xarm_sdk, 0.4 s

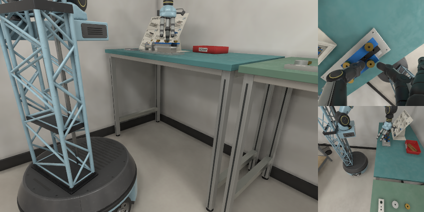R 560 -226 952, 0 0 -100, -88 -47 0, 32, tips 0 -29 176, 30 124 157, 0 26 178, -30 125 157. Base. Camera -510 -825 951, 80 49 -35, 53 -85 1
arm.set_servo_cartesian([560.4, -225.9, 951.5, -179.9, -0.2, -62.0])
arm.set_gripper_position(176)
arm.move_thumb(0.0, -28.6, 176.2)
arm.move_index(30.3, 124.1, 157.3)
arm.move_middle(0.0, 26.2, 178.2)
arm.move_ring(-30.3, 124.9, 156.8)
base.move(0.0, 0.0, 0.0)

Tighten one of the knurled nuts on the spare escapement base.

arm.set_servo_cartesian([560.8, -224.8, 951.9, -180.0, -0.1, -16.4])
arm.set_gripper_position(166)
arm.move_thumb(0.0, -28.0, 176.0)
arm.move_index(30.3, 124.0, 157.5)
arm.move_middle(0.0, 25.7, 178.1)
arm.move_ring(-30.3, 125.6, 156.7)
base.move(0.0, -0.1, 0.0)
